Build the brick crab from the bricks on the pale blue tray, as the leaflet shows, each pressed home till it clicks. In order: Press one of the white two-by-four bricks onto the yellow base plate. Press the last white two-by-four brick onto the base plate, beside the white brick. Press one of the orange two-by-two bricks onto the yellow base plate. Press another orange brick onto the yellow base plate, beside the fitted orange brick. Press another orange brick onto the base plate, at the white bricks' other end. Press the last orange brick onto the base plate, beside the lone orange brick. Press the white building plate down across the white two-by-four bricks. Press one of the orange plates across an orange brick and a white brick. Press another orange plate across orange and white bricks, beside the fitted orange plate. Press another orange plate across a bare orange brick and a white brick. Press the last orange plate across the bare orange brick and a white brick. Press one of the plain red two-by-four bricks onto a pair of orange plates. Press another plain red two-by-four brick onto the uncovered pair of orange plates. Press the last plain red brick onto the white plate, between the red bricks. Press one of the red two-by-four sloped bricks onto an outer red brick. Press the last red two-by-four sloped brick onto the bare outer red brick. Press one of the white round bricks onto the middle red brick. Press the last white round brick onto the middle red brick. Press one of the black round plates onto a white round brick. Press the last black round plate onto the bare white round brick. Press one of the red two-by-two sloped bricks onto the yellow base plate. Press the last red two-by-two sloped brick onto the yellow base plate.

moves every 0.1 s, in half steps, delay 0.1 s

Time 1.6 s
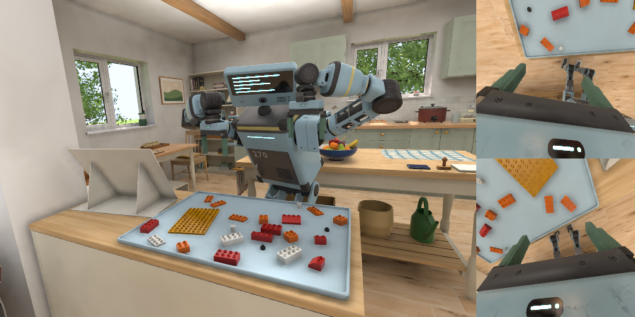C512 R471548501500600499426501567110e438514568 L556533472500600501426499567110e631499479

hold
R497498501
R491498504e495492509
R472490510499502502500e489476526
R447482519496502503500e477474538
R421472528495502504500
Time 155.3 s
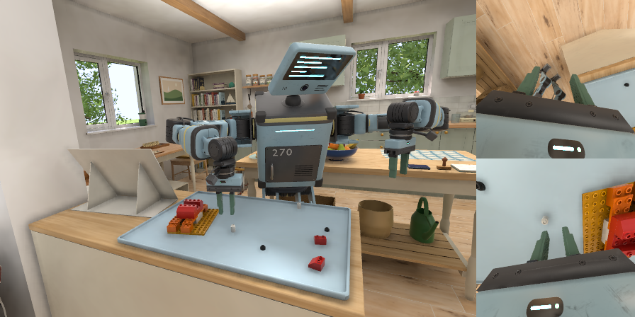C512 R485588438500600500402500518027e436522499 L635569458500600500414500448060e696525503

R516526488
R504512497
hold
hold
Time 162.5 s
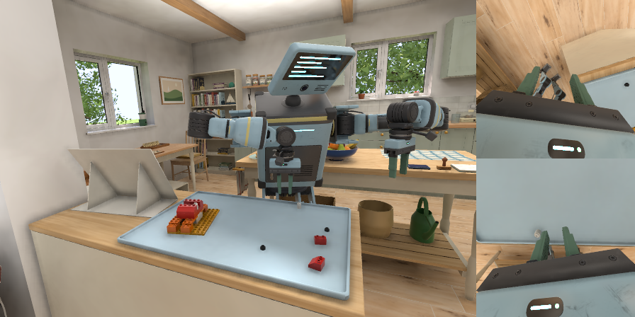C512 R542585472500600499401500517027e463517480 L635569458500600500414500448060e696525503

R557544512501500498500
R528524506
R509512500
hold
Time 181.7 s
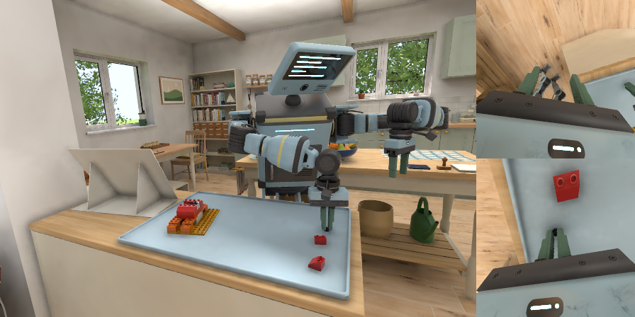C512 R563599429501600500401501517008e499530471 L635569458500600500414500448060e696524504

hold
R500500500
R497490501
R486474504
R459448512
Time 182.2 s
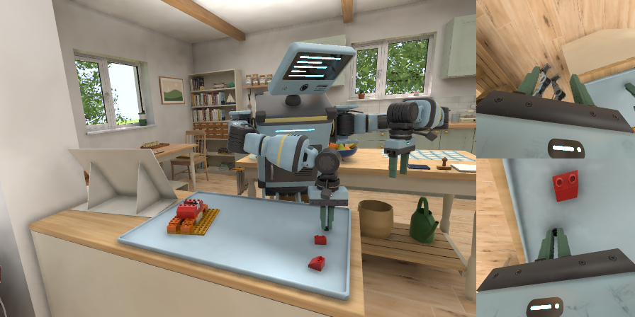C512 R563598429501600500401501517008e499530471 L635569458500600500414500448060e696524503

R430428521500502500500
R401422529
R381424536e379450531
R373440539e374458544
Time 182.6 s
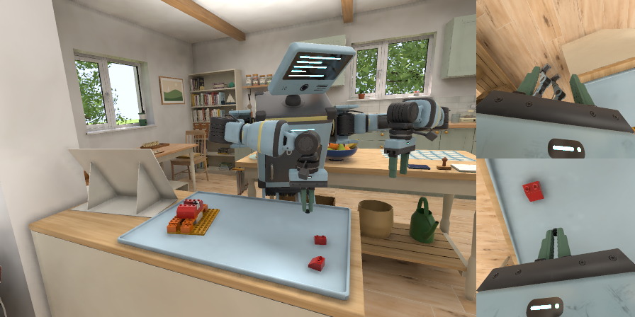C512 R545583434501600499402501517008e482521473 L635569458500600500414500448060e696524504

R370460539e381472552
R370480539504502502500
R370494539
R370502539
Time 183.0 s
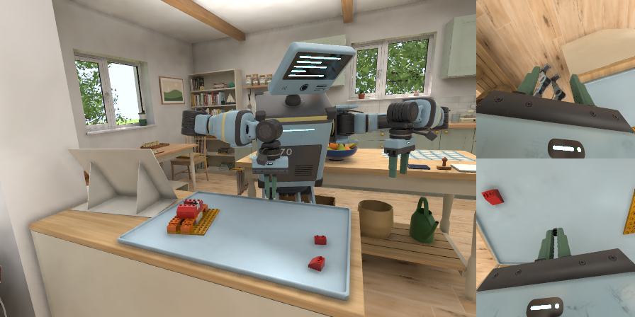C512 R517575442500600499402501518008e456515484 L635569458500600500414500448060e696524504

R370500539
R372500540e413508587
R373500539500502500500e423508593
R374500537e435514597
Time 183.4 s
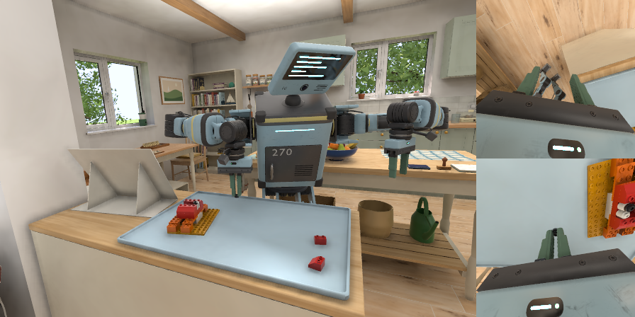C512 R489575451500600499402500518008e435517501 L635569458500600500414500448060e696524504

R374502537e443516594
R386510534e456518583
R405516529e468516569
R438516519
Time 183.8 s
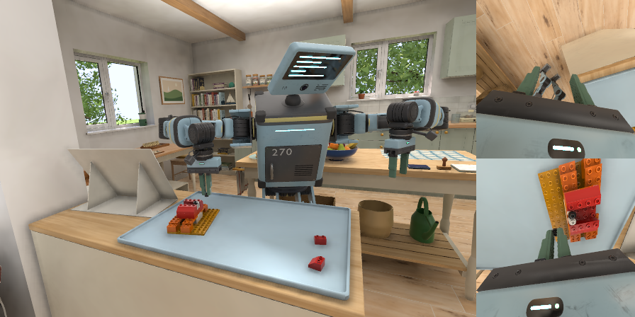C512 R463576458500600499402501519008e422521522 L635569459500600500414500449060e696524504

R468510508
R490506502
hold
R500500500
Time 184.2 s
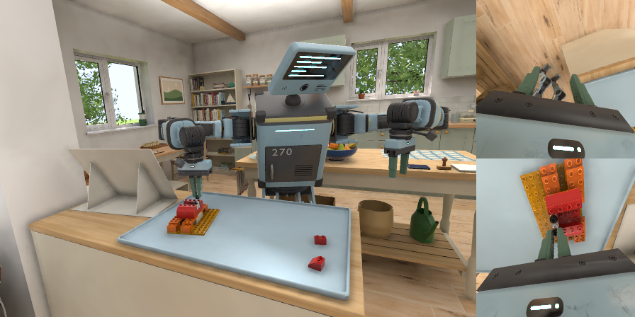C512 R457578460500600499402500519008e419523528 L635569458500600500414500448060e696524504

hold
R500502500
R499504497
R497508494
R498510492
R497510494
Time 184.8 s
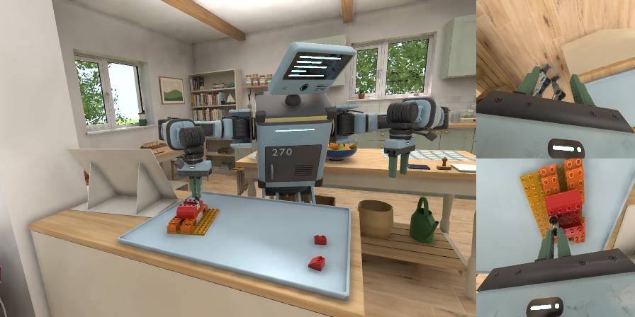C512 R456579460500600499402500519008e419523528 L635569458500600500414500448060e696524504

R497506496
hold
R500502500
R502504501
R502508501
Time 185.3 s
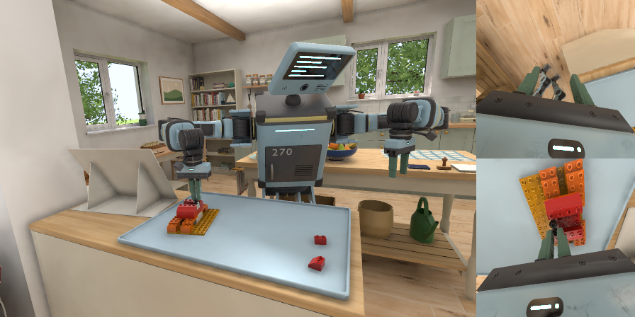C512 R456580459500600499402500519008e420523527 L635569459500600500414500449060e696524504

R500512500
R499512502
R499512502
hold
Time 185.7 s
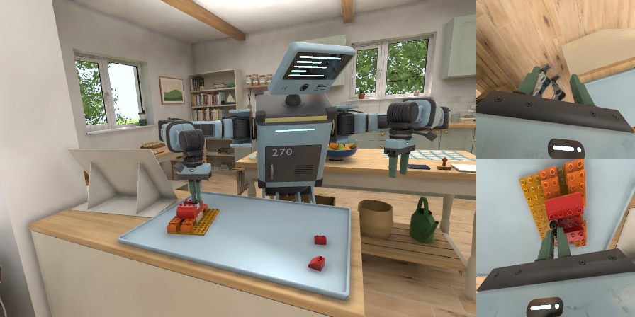C512 R456581459500600499402500519008e420523527 L635569459500600500414500448060e696524504

hold
R499506502
R499500502
hold
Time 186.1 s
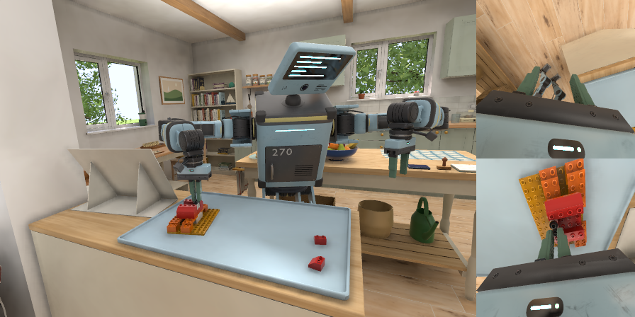C512 R456581459500600499402500519008e420524527 L635569458500600500414500448060e696524504

R500498500502500501514
R500498500500500500505
R500498500
R500492500
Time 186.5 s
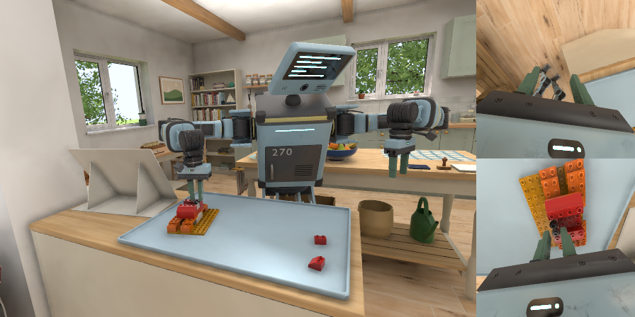C512 R456581459500600499402500519014e420523527 L635569458500600500414500448060e696524504

R504482497
R521478491
R543482480502500501537
R573488464
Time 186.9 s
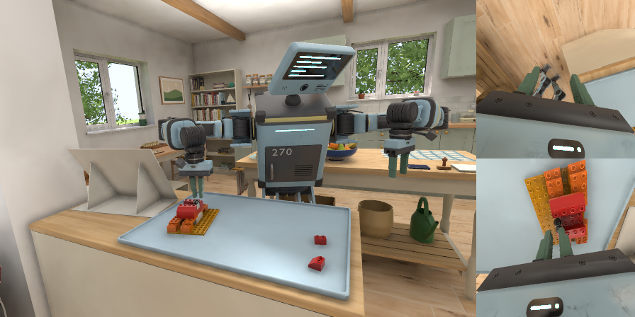C512 R459578457500600499402500519013e420523526 L635569459500600500414500448060e696524504

R601496452e542478413
R615500446
R619500443
R620500442
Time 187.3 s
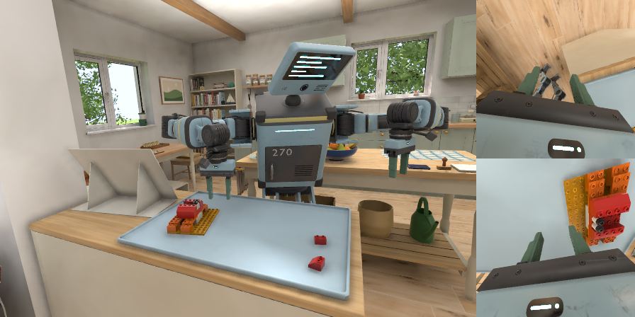C512 R481577447499600500402499519050e429519508 L635569458500600500414500448060e696524503

R621500443e586488412
R621500443498498499500
R621500443
R621504443
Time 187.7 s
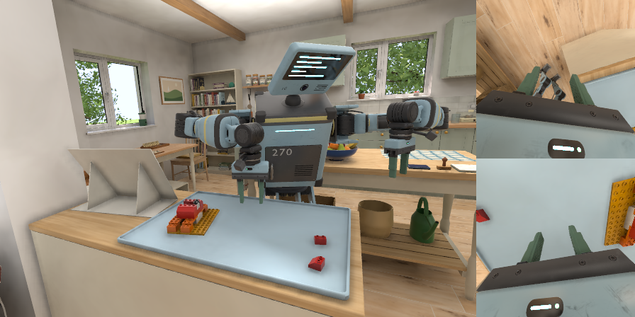C512 R508577434500600500402500518050e448517489 L635569458500600500414500448060e696524503

R620510442
R620528442e626516447
R620548442498498499500
R608560447
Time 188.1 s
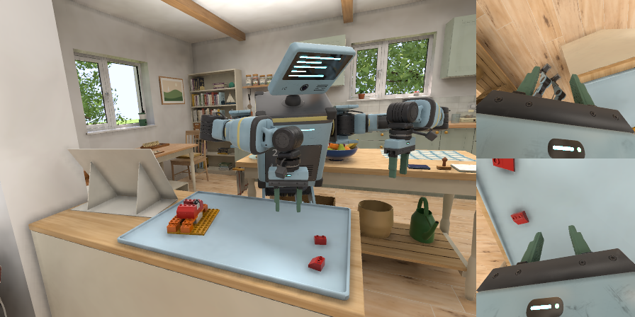C512 R535581422500600500402500518050e474519475 L635569458500600500414500448060e696524503

R592562456
R559546470
R529528484
R506512492
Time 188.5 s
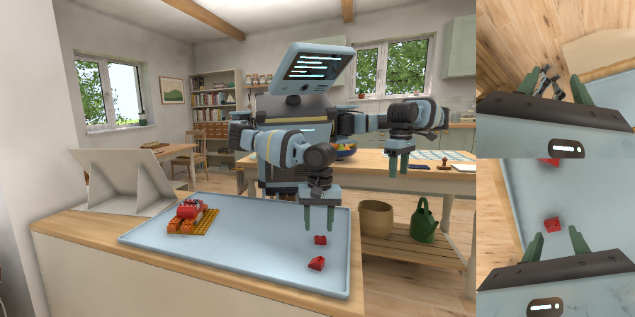C512 R552592414500600500402500518050e499528471 L635569458500600500414500448060e696524503

R499506497
hold
hold
R500500500
hold
